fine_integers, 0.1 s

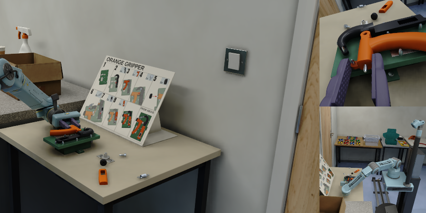R 582 200 57, -10 -99 -12, -100 9 1, 29. Base. Camera -157 -942 544, 70 66 -28, 70 -71 6
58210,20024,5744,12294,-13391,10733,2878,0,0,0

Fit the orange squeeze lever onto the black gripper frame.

58247,19931,5747,12314,-13396,10713,4399,0,-7,-2
